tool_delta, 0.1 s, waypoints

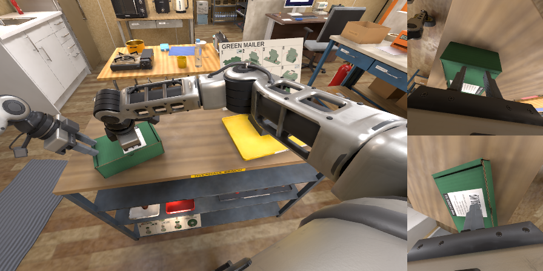R -241 402 349, -19 93 32, 48 37 -79, 0. L -370 411 331, 36 90 22, -52 0 85, 40. Base. Head -24 47. Camera 1337, 0 73 68, 100 0 0

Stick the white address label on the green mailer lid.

R500499501501500500501 L502500503500500500501 B500500500 E502500
